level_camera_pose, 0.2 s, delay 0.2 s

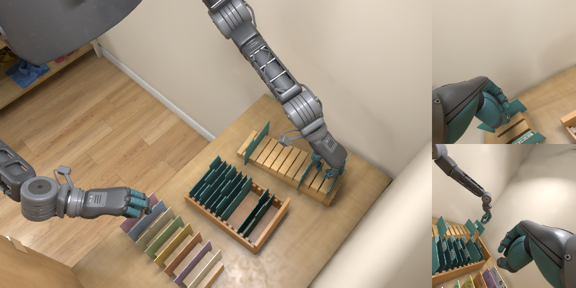R -228 762 284, 50 86 0, 86 -50 1, 10, tips 15 34 124, 24 59 125, 6 59 126, -10 40 66. L 246 870 424, 3 100 1, -80 1 59, 8, tips 15 -35 124, 23 -58 125, 6 -59 126, -10 -40 66. Base. Camera 1063, -6 86 51, 100 7 0
R443691321550586500586450501010t500500500i500500500m500500500r500500500 L561717356503600501420501559008t500500500i500500500m500500500r500500500 B500500500

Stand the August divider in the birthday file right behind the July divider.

R443691321550586500586450501009t500501500 L576710360505600497419506558008m500501500
